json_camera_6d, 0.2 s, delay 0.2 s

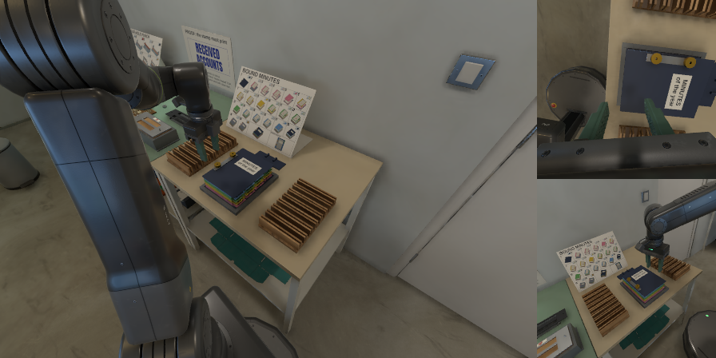R -183 -86 731, 0 70 71, 47 -63 62, 50. Base. Head -44 45. Camera 1462, 0 -71 -71
{"arm": {"position": [-0.183, -0.086, 0.731], "rotation": [-0.884, -0.332, 0.329, 0.467, -0.632, 0.618], "gripper": 0.050}, "base": [0.000, 0.000, 0.000], "head": [-0.773, 0.787]}

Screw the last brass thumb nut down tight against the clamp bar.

{"arm": {"position": [-0.181, -0.078, 0.723], "rotation": [-0.884, -0.330, 0.331, 0.467, -0.629, 0.621], "gripper": 0.050}, "base": [0.000, 0.000, 0.000], "head": [-0.772, 0.787]}
